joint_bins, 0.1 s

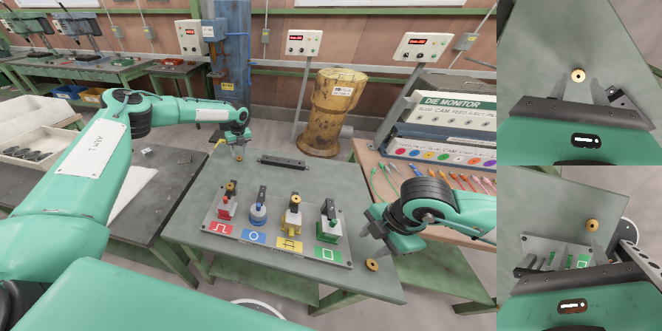R joints 97 66 -104 136 -93 83 -42, 397 -268 86, 0 0 -100, -93 -38 0, 46. L joints 99 25 -118 65 108 -71 69, 738 214 48, -1 0 -100, 56 -83 0, 46. Torso joints 587. Base. Camera 136 19 562, 70 17 -69, 24 -97 0

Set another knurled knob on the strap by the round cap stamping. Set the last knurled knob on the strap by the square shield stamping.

127 131 127 130 126 128 113 107 128 128 128 128 128 128 128 107 128 128 128 128
